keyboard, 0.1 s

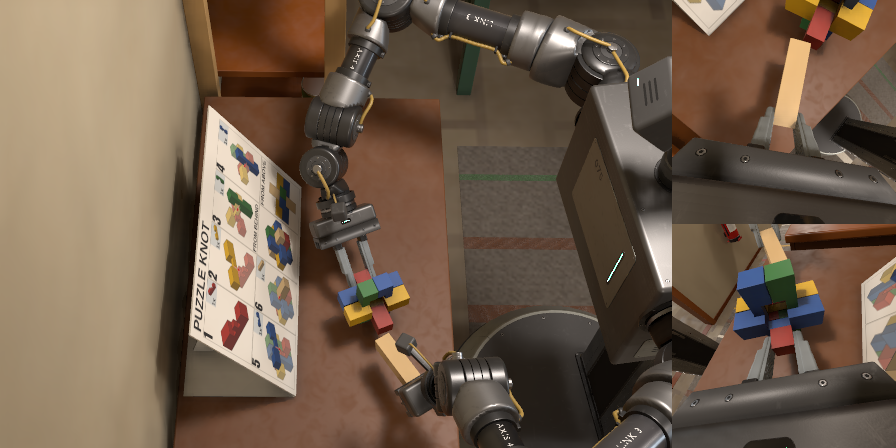R 60 1552 776, 32 57 -76, -92 -1 -39, 27. L 147 1524 566, -21 92 34, 85 0 53, 26. Base. Camera 2440, 1 87 50, 100 -1 0

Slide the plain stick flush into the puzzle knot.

R> d1 f5 s1 e1 x27 L> a1 w4 x26
